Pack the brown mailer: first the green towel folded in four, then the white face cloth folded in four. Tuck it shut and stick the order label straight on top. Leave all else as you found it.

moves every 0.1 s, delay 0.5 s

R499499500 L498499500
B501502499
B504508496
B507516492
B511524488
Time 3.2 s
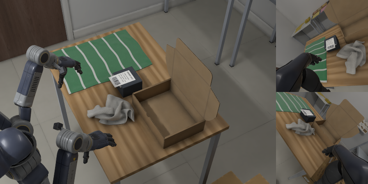C548 R460796440500600500565500576096t515488623i521606624m504606625r487607622l472604602e436804371 L425787527500600500435500424096t515512623i521394624m504394625r487393622l472396602e383791461

L497501503 B515531485
R497499502 B519538482
B521544479
B524549476
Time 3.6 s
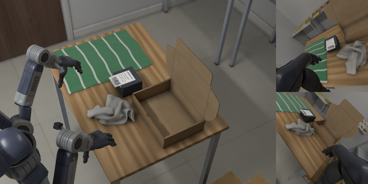C548 R460796441500600500566500575096t515488623i521606624m504606625r487607622l472604602e434803373 L425787529499600500434500425096t515512623i521394624m504394625r487393622l472396602e382791465

B526553473
B528557472
B529559471
B530561470
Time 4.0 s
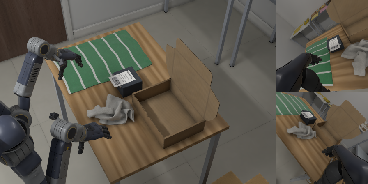C548 R454796453500600499570500571096t515488623i521606624m504606625r487607622l472604602e425803386 L424787543500600500430500429096t515512623i521394624m504394625r487393622l472396602e378791480

R499500500 B531561469
B531561469
B530560470
B528557472
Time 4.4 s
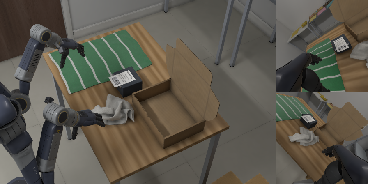C548 R446796470500600500576500565096t515488623i521606624m504606625r487607622l472604602e412804406 L424787562500600500424500435096t515512623i521394624m504394625r487393622l472396602e373791503

B526554474
B524550476
B522544478
B519538481
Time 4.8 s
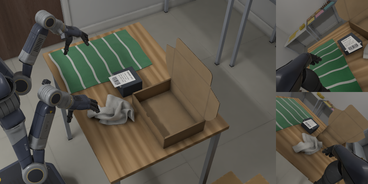C548 R440796490500600499582500558096t515488623i521606624m504606625r487607622l472604602e399804429 L427787583499600500418500442096t515512623i521394624m504394625r487393622l472396602e370791530

B515532484
B511525487
B508517491
B505509496
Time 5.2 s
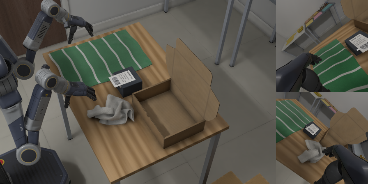C548 R436796506500600499586500551096t515488623i521606624m504606625r487607622l472604602e391804448 L430787601500600500414500449096t515512623i521394624m504394625r487393622l472396602e369791551

hold
hold
hold
hold
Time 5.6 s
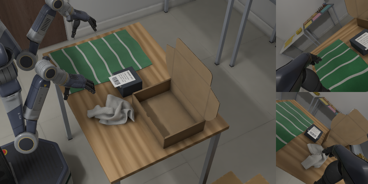C548 R434796515500600499588500548096t515488623i521606624m504606625r487607622l472604602e387804458 L432787609500600500412500452096t515512623i521394624m504394625r487393622l472396602e370791562

hold
hold
L500499501
L502496501501500498500
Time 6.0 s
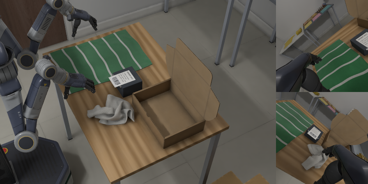C548 R434796515500600500588500548096t515488623i521606624m504606625r487607622l472604602e387804459 L433787609500600500412500452096t515512623i521394624m504394625r487393622l472396602e370791563

L505491502501501497500e503500506
L508487504502501495500e505500511
L511484507502501494500e505500513
L514481507503502492500e506499516
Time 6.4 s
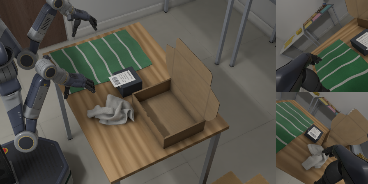C548 R434796515500600499588500548096t515488623i521606624m504606625r487607622l472604602e387804459 L433787609500600500412500452096t515512623i521394624m504394625r487393622l472396602e370791563

L516477507504502491500e506499519
L516475508504502490500e507499523
L517473508505503490500e506498526
L518472508505504490500e506498529
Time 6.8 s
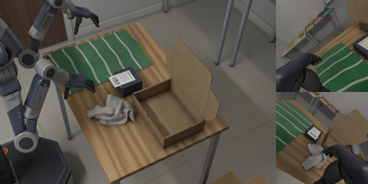C548 R434796515500600500588500548096t515488623i521606624m504606625r487607622l472604602e387804459 L437782611506600503412507454096t515512623i521394624m504394625r487393622l472396602e372790567

L518472508505504490500e504497532
L517475507506504491500e502498535
L516479507506505492500e499498537
L514484507506505493500e497497539
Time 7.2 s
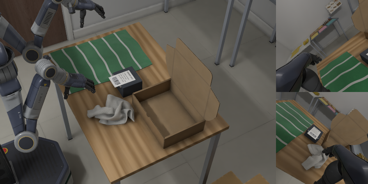C548 R434796515500600500588500548096t515488623i521606624m504606625r487607622l472604602e387804459 L445771615520598509412522458096t515512623i521394624m504394625r487393622l472396602e375790577

L512489507505505495500e493496541
L511497507504505497500e490496541
L508504508504505499500e487496541
L506512510503504501500e484495541
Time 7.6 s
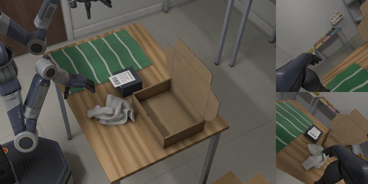C548 R434796515500600500588500548096t515488623i521606624m504606625r487607622l472604602e387804459 L454760618533593516413537467096t515512623i521394624m504394625r487393622l472396602e376788592

L503520513501504503500e480494539
L499527515500503505500e477494537
L495533517499501506500e475494535
L491538520497500507500e474494532
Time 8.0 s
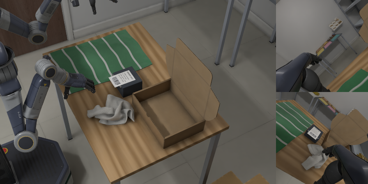C548 R434796515500600500588500548096t515488623i521606624m504606625r487607622l472604602e387804459 L460759621538590521413543476096t515512623i521394624m504394625r487393622l472396602e372786610

L487541522496499508500e473493529
L484543523495498509500e472493526
L480543523494497509500e472493523
L477542523494496509500e473493520
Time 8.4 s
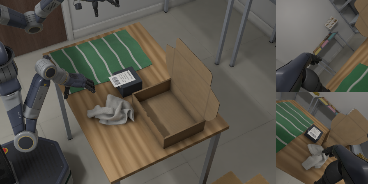C548 R434796515500600500588500548096t515488623i521606624m504606625r487607622l472604602e387804459 L460771628532592520409536480096t515512623i521394624m504394625r487393622l472396602e362783626

L476540522494496509500e475494516
L475537520494495508500e477494513
L475533517494495507500e478495511
L477528515495495506500e481495509
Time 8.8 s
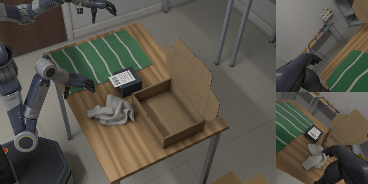C548 R434796515500600500588500548096t515488623i521606624m504606625r487607622l472604602e387804459 L453790638519597514406522475096t515512623i521394624m504394625r487393622l472396602e349781638

L480524512496496505500e485496507
L484518509497497504500e489497505
L488512506498497503500e493498503
L493506503e496498501
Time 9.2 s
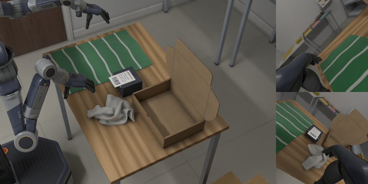C548 R434796515500600499588500548096t515488623i521606624m504606625r487607622l472604602e387804459 L442807646507600506406508467096t515512623i521394624m504394625r487393622l472396602e338778644

L497502501499500500500
hold
L499499499500500500500
hold
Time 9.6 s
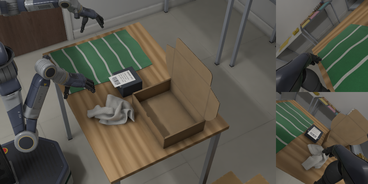C548 R434796515500600499588500548096t515488623i521606624m504606625r487607622l472604602e387804459 L435816651500600501408501461096t515512623i521394624m504394625r487393622l472396602e333777646

R499500500r500499500l500499500 Lr500501500l500501500
R501501506t500505501i500498501m500499500 Lt500495501i500502501m500501500
R504503514t500502501m500498500r500498500l500499501 Lt500498501m500502500r500502500l500501501
R508506524t500507502i500495501m500496500r500497500l500499501 Lt500493502i500505501m500504500r500503500l500501501
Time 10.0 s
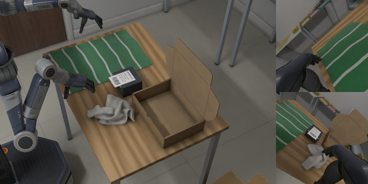C548 R434796515500600499588500548096t515488623i521606624m504606625r487607622l472604602e386804459 L434816651500600500408500461096t515512623i521394624m504394625r487393622l472396602e332777646

R511508532500499500500t500503501r500497500 Lt500497501r500503500
R512509535i500497500m500495500r500496500l500498501 Lt500498500m500500501r500505500l500503502
R513509535t500505501i500498501m500499500r500494500l500495503 Lt500494501i500502501m500501500r500506500l500505503
R512508535t500500499i500498500m500498500r500498500l500499500 Lt500500499i500502500m500502500r500502500l500501501
R512508535t500502499i500496500m500495500r500495500l500497502e527492515 Lt500497500i500505500m500507500r500505500l500503502
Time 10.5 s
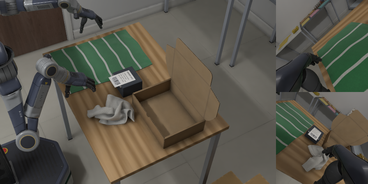C548 R436797520500600499588500548096t515491624i521604625m504605625r487605622l472603603e392803461 L434816651500600500408500461096t515509624i521396625m504395625r488395622l472397603e332777646

R512509535501499499500t500501499r500496500l500499500e525492515 Lt500498499i500503499m500504500r500504500l500503502
R512509535t500504500i500497500m500495500r500495500l500496502 Lt500496500i500503500m500504500r500505500l500504502
R512508535t500505500i500496500m500495500r500495500l501495502 Lt500496500i500504500m500504500r500504500l501503501
R512508535t500505500m500495500r500495500l501493503 Lt500495500i500505500m500504500r500505500l501505502
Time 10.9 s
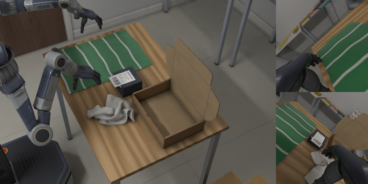C548 R442801535499600499587501549089t515496625i521600626m504601625r488599622l472600605e404800467 L434816651500600500408500461090t515504625i521400626m504397626r488401622l472401605e332777646

R512509535501499500500t500505500i500497500m500495500r500495500 Lm500505500r500505500l500504501
R512509535t500505500i500496500m500495500r500495500l500494502 Lt500496500i500504500m500505500r500505500l500506502
R512508534t500505500m500495500r500496500 Lt499496500i500505500m500505500r500505500
R513508534t500504500i500494500m500495500r500495500l500495501 Lt499496500m500505500r500505500l500503500
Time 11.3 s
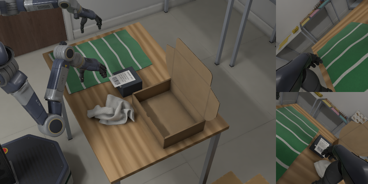C548 R447805551500600499587500549081t515499624i521595626m504595625r488594622l472597606e414797475 L434816651500600500408500461082t515501624i521405626m504403626r488406622l472405607e332777646

R513509535500499499500t500504500i500496500m500495500r500496500e514487524 Lt500496500i500504500m500505500r500504500l499500499
R512509535t500504500i500496500m500495500r500495500l500495500e513486525 Lt500496500i500505500m500505500r500505500l499498499
R512509534t500504500i500496500m500495500r500496500e510487526 Lt500496500m500505500r500504500l499497498
R512508533t500504500i500496500m500495500r500496500l500497500 Lt500496500i500505500m500505500r500504500l499497498
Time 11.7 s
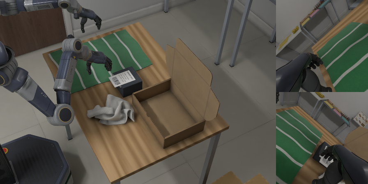C548 R453809567500600499587501550069t515505624i521590626m504589625r488588622l473589609e421793486 L434816651500600500408500461071t515496625i521411626m504409626r488412622l473413610e332777646

R510506527501499500500t500504500i500496500r500497500l500498500 L499498498t500496500i500504500m500505500l499494498
R507505518t500501500i500499500m500499500 Lt500496500m500504500l499492498
R504503508t500509499i500495499m500497499 Lt500493499i500504499m500502499
R501500502t500502500i500498500m500499500 L500499499t500499500i500501500m500501500l499496499
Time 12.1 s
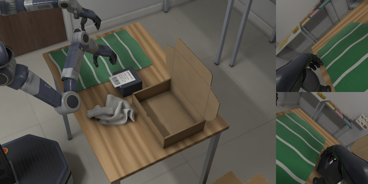C548 R459813584500600499586501551059t515510624i521585626m504583625r488583622l473583610e427787498 L434816651500600500408500461060t515491625i521417625m504415626r488418622l473418611e332777646

Rt500505500i500497500m500498500 Lt500499500l500508500
Rt500498500i501500500m500501500 Lt500501500l500508500
Rm500501500
hold
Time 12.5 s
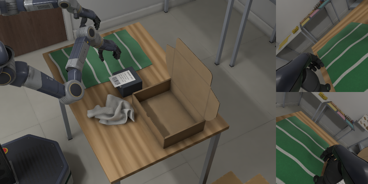C548 R462816595500600499586501552052t515513624i521581626m504579625r488579622l473581610e428784505 L434816651500600500408500461050t515486624i521421625m504421626r488420622l473413610e332777646

R499499498 L499499498
R499499497i499500500
L498499498
hold
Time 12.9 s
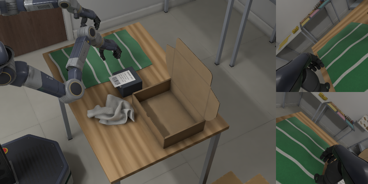C548 R463816595500600500586500552045t515517624i521578625m504578625r488579622l473581610e428784505 L434816651500600500408500461048t515484624i521422625m504421626r488420622l473419610e332777646

L499499499
hold
R499501499 L500501499
R499507499e501507500 L500507499e503506501
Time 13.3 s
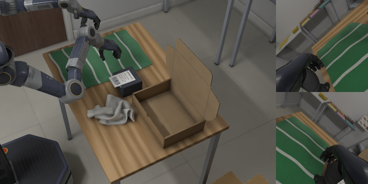C548 R463816595500600500586500552047t515516624i521578625m504578625r488579622l473581610e428784505 L434816651500600500408500461048t515484624i521422625m504421626r488420622l472419609e332777646

R500516499e501516501 L499516499e503515501
R500522499e500521500 L499522499e502521500
R499524499e499522500 L500524499e502522498
R499523498e499521500 L499523499e502522499
R500519499e500520501 L499519499e502520500
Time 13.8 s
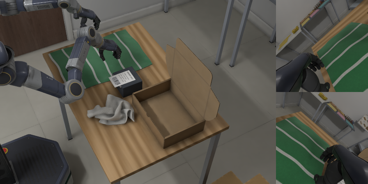C548 R462817595500600500586500552047t515516624i521578625m504578625r488579622l473581610e428785505 L434817651500600500408500461048t515484624i521422625m504421626r488420622l472419609e332778646

R500513499e502517502 L499512499e503517502
R499505499 L500504499e504508502
Le503501501
hold
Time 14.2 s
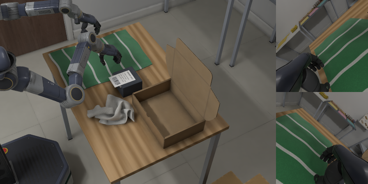C548 R463827594500600500586500552047t515516624i521578625m504578625r488579622l473581610e428795504 L434827651500600500408500461048t515484624i521422625m504421626r488420622l472419609e332788646

hold
hold
R500502498 L499502498
R499511496 L498511496
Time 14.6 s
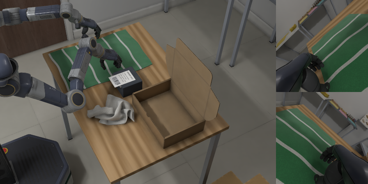C548 R463832594500600500586500552047t515516624i521578625m504578625r488579622l473581610e428800505 L434832651500600500408500461048t515484624i521422625m504421626r488420622l472419609e332792647

R498519493 L497519494500499501500
R498520493 L497519495
R499517495 L498516495
R500513497 L499512497
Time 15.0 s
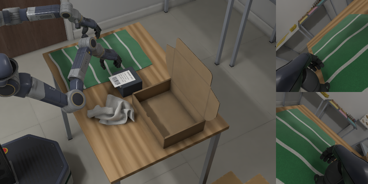C548 R463832594500600500586500552047t515516624i521578625m504578625r488579622l473581610e428800504 L434832651500600500408500461048t515484624i521422625m504421626r488420622l472419609e332793646

R499514497 L499511498
R500512498 L499509498m500501500
R500510498t499499501 L500507499t501501501
Rm499500501 L500507499i501501500m500502500
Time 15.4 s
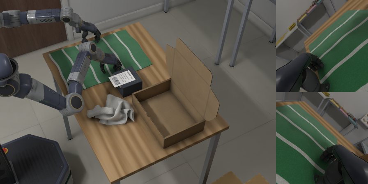C548 R462839592500600500586500552047t515516624i521578625m504578625r488579622l473581610e425804502 L433839649499600500408499460048t515484624i521422625m504421626r488421622l472419609e331797644

Lt501501501
Ri501501501
hold
R499510497
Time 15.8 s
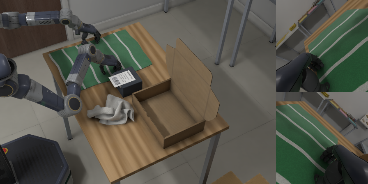C548 R462839592501600501585499552048t516516624i521578625m504578625r488579622l473581610e425804502 L433840649501600501408501460048t514484624i520421625m504420625r488421622l472419609e331797643

R499509497m500501501 L499506498
R499508497 Lt501501500i501499500m500501501
Rm500501501
R499507498t498499500
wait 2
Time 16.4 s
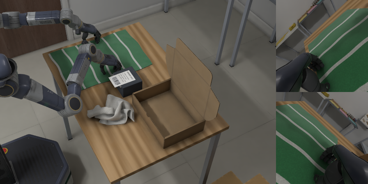C548 R462839592501600501586499552047t516516624i521578626m504578625r488579622l473581610e425804502 L433839649500600500408500460048t515484625i521422625m504421625r488421622l472419609e331797644

Rt499504500i500494499m499495500r500495500l500497500 Lt501496500i500504500m500506500r500505500l500505500
Ri500494500m500495500 L499505498t500495500m500505500
Rt499505500m500495500r500495500l500497500 Li500505500m500505500r500505500l500505500
R499506497i500495500m500495500r500495500l500496500 Lt501495500i500504500m500505500r500505500l500505500
Rt499505500i500494500m500495500r500495500 Lt501495500i500504500m500505500r500505500l500505500
R500506498t499505500i500493500m500495500r500495500l500496500 Lt501495500i500504500m500505500r500505500l500505500
